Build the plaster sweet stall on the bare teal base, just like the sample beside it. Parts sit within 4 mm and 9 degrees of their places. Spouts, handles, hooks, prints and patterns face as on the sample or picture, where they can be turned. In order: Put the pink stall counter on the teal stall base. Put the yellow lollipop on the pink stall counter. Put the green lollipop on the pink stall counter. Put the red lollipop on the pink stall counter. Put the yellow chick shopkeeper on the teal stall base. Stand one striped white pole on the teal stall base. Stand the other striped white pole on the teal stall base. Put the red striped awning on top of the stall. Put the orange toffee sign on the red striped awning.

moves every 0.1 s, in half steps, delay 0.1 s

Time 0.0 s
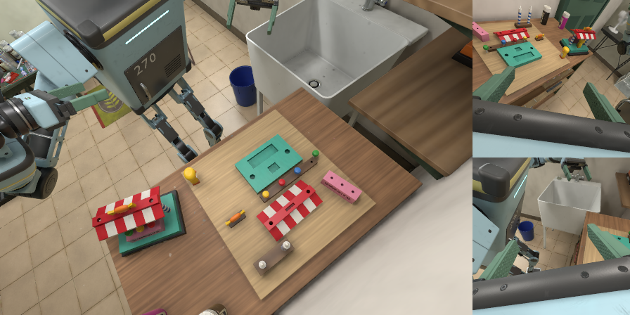C562 R404585344555539574583478449110e332629308 L494604407474543413404486523110e505608527

hold
B504500495
B514502481
B527503464
B539503449
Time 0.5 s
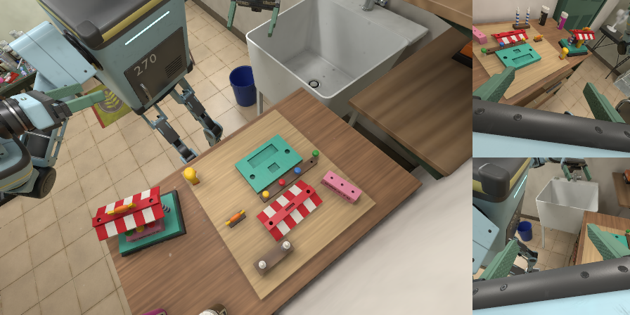C562 R403584341559539571580477445110e330629308 L496604399469542415405487528110e515608518

B547503439
B550503435
B548503437
B540503447
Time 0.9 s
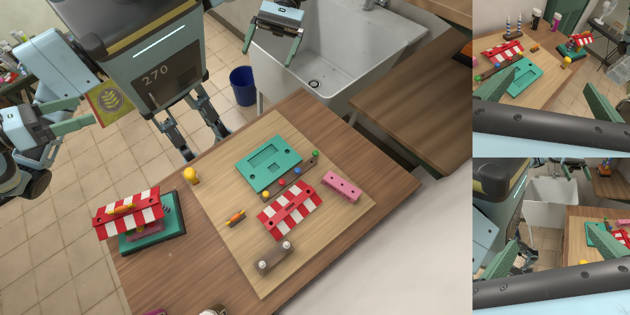C562 R403585326571539558569478431110e324629309 L506604366453543422412486545110e545608480

B530503460
B517502477
hold
hold
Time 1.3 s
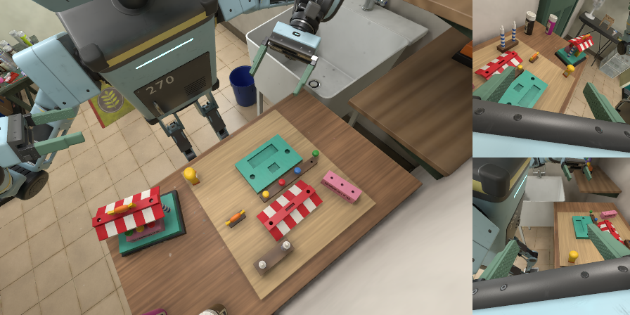C562 R401585320576539553563478425110e322629310 L507604352447543427416486552110e555608462

hold
hold
hold
hold
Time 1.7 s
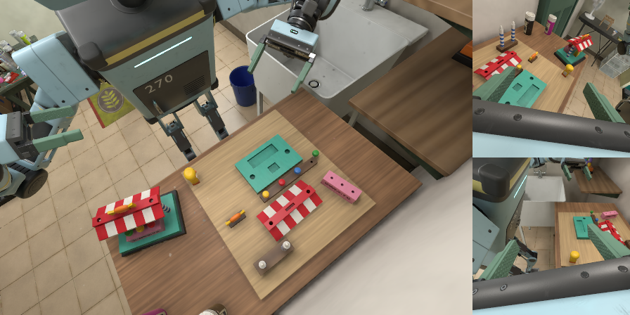C562 R401585321576539553563478426110e321629310 L507604353448543426416486552110e555608464

hold
hold
hold
hold
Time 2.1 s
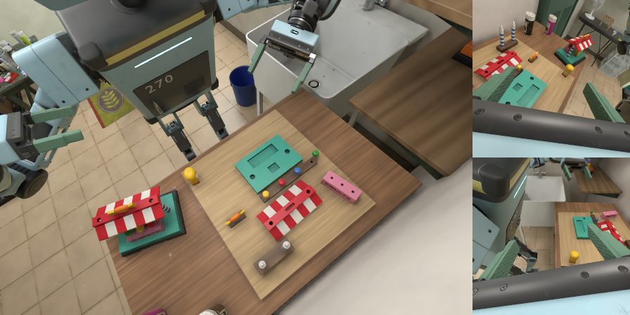C562 R401585321576539553563478426110e321629310 L507604353448543426416486552110e555608463

hold
L503504497502498501500
L510512491506494502500
L519522484508490501500
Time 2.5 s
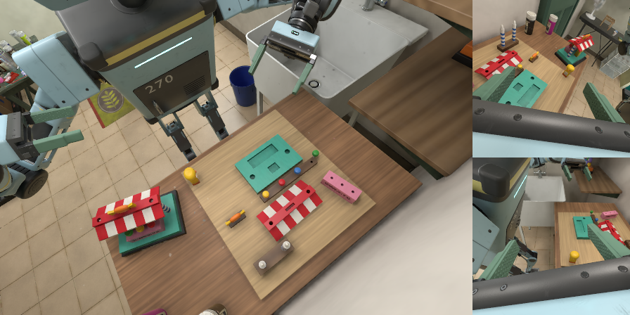C562 R401585321576539553563478426110e322629310 L507605353448543426415486551110e555608463

L527532476512488503500
L534540469517484505500
L541548463520478504500
L545558458523472503500
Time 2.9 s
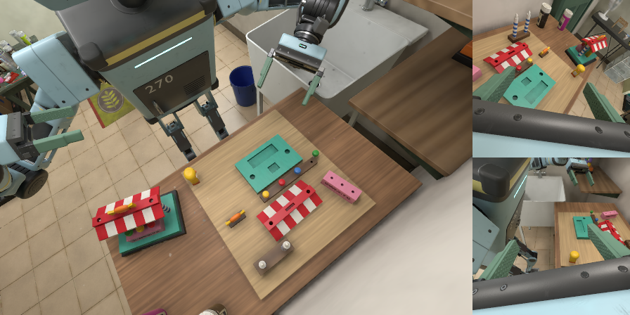C562 R401585321576539553563478426110e322629310 L515614346457551426410478537110e556613457

L547566454525468502500
L549572449528466501500
L550572447528462501500
L551572445527458498500e501518434
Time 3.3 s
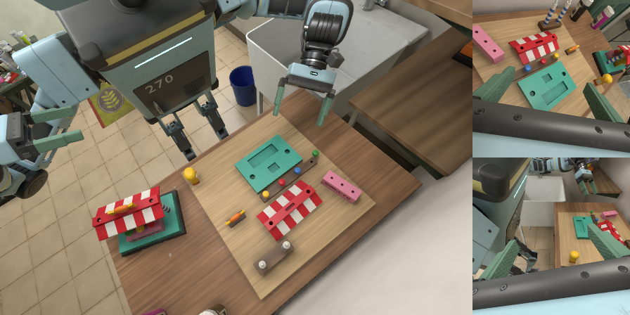C562 R401585321576539553563478426110e322629310 L525629335475566429404472508110e556620445

L551570445525456493500e502510432
L551564445522454489500e499508428
L547556448516452487500e497506428
L546542450511452483500e495498429
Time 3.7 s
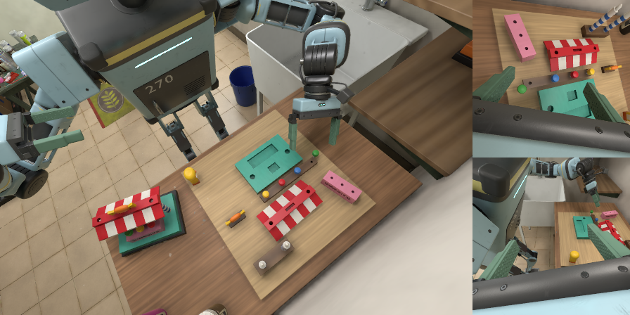C562 R401585321576539553563478426110e321629310 L536643323503577436406480471110e556622429

L544530455508454481500e493496432
L541516458502456479500e491492433
L535510462498460478500e490490440
L531498467494466478500e491488449
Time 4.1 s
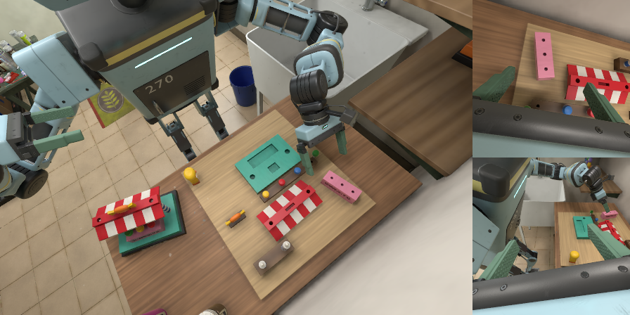C562 R401585321576539553563478426110e322629310 L545648314534576444419494442110e554620415

L527492472491472481500e491488458
L520490478492476484500e493490465
L516488483493482486500e494490472
L509492489495490491500e496494483
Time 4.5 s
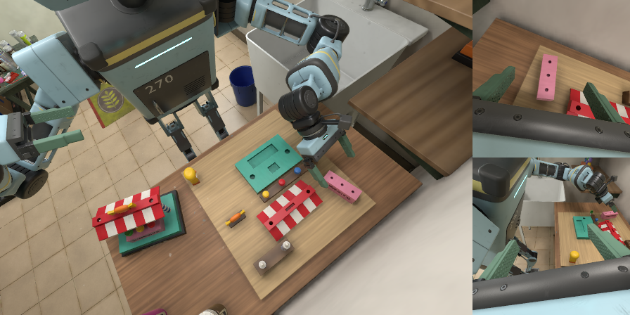C562 R401585321576539553563478426110e322629310 L550646309554567448430500428110e553618407

L504494495496494494500e497496492
hold
L500502500500500500500
L500502500
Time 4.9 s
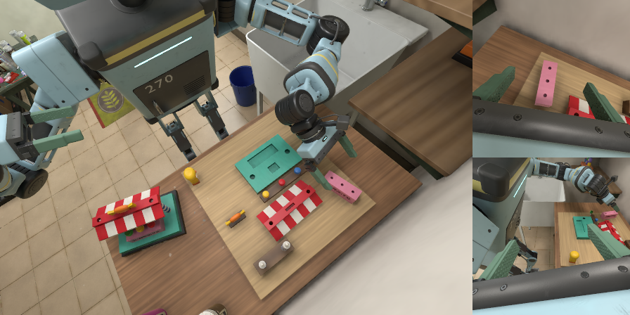C562 R401585321576539553563478426110e322629310 L550645308557564448432500426110e552617406

hold
L500500500
L497506501
L499514502
L503528497
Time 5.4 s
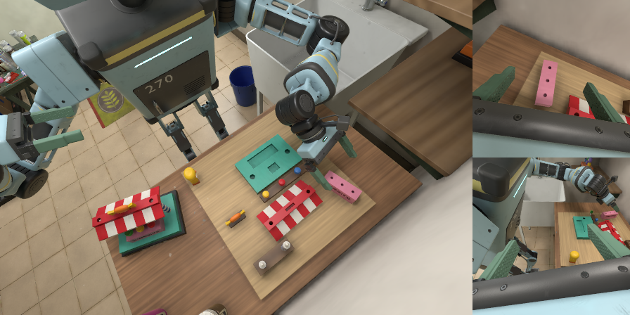C562 R401585321576539553563478426110e322629310 L550646308556564448432500426110e552618406

L507536492502500501460
L508538490502500501460
L510536491501500498460
L509528495500500500467
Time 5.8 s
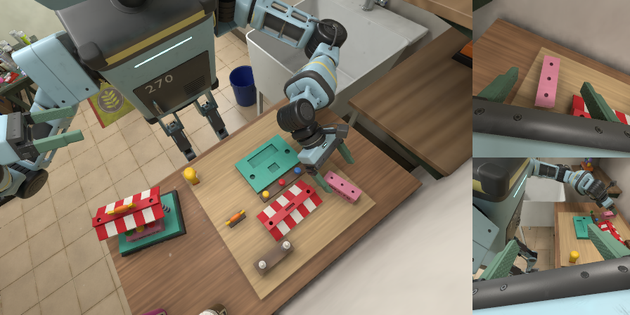C562 R401585321576539553563478426110e322629310 L552653307556565449432501426086e551621406

L504514495
L503504499
L500502500
hold
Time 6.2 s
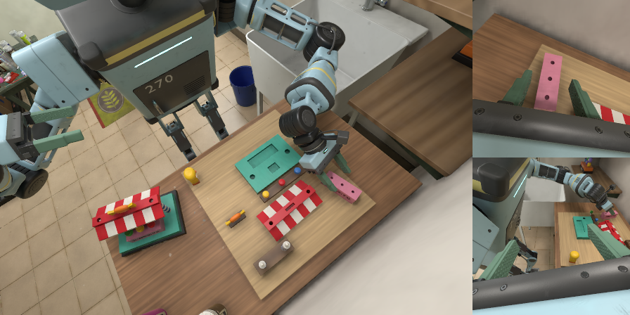C562 R401585321576539553563478426110e322629310 L553656306556565449432501426060e551622406

hold
L503508497499500497495
L507518492
L513532488500500500495
L517538485500500500500
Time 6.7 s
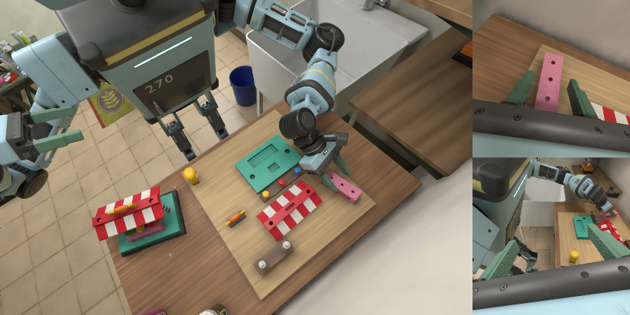C562 R401585321576539553563478426110e322629310 L554659305557564449432501426051e550624405

L513534488500500500495
L508522490
L504510495500500500495
hold
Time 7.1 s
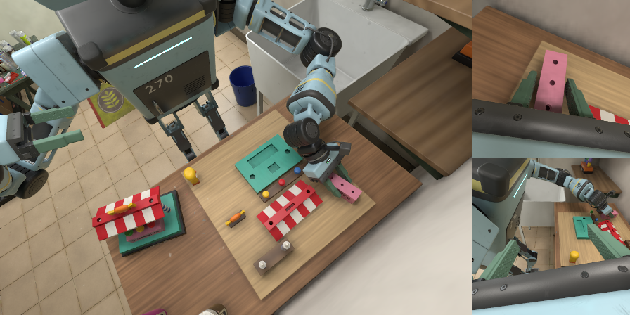C562 R401585321576539553563478426110e322629310 L556665303557564449432501426041e548626404

L500500500
L500500500498500499495
hold
L500500500500500500495
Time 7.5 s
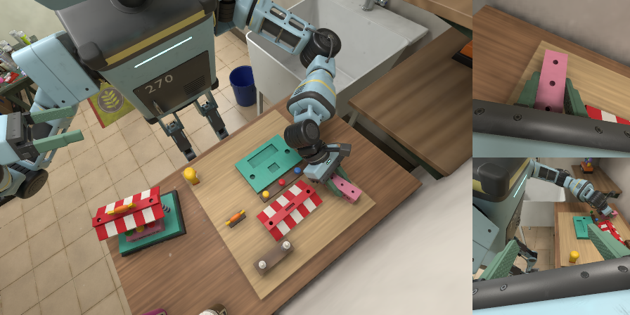C562 R401585321576539553563478426110e322629310 L556665303557564448432501426036e548626404

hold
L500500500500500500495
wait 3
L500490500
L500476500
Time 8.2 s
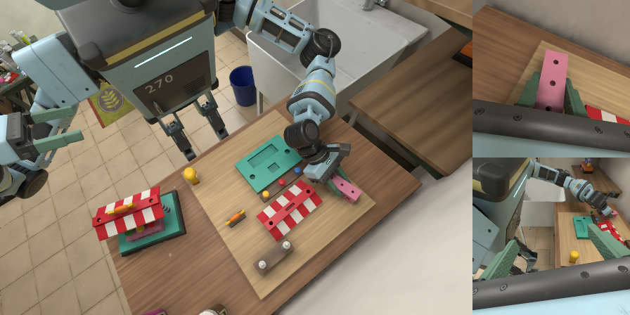C562 R401585321576539553563478426110e322629310 L556665303557564448432501426035e548626404

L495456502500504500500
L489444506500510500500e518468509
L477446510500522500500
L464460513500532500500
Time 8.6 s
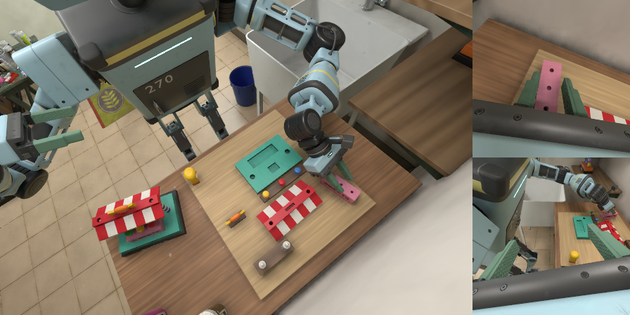C562 R401585321576539553563478426110e322629310 L554654304552564444426501433035e552620407

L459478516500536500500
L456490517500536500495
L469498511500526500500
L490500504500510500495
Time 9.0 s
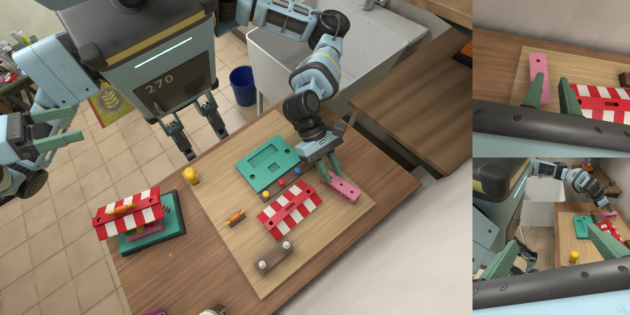C562 R401585321576539553563478426110e322629310 L545651307538564433412501452025e555618415

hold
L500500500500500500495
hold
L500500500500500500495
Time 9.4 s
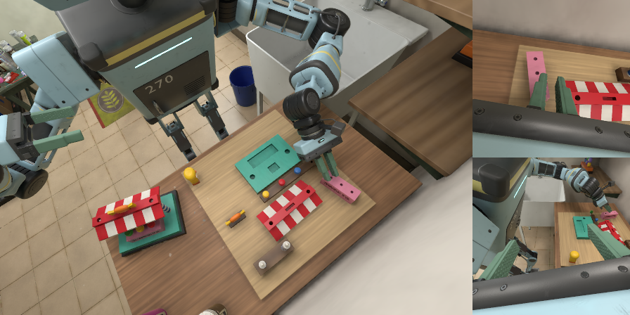C562 R401585321576539553563478426110e322629310 L545651307537564432412501453015e555618415

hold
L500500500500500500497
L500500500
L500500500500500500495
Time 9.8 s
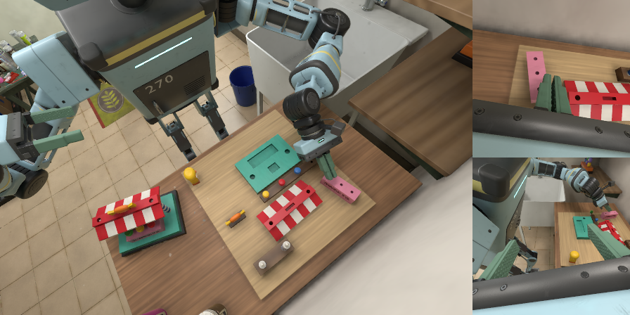C562 R401585321576539553563478426110e322629310 L545651307537564432412501453003e555618415

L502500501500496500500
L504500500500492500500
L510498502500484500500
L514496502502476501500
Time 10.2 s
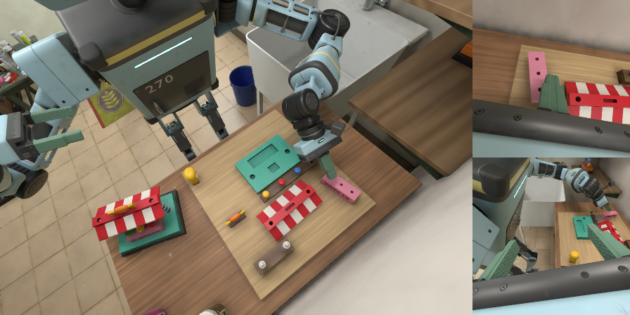C562 R401585321576539553563478426110e322629310 L546651307541564435415501447000e555618414

L516498502502472501500
L516500502500470500540
L518512499500476500540
L518522494500484500540
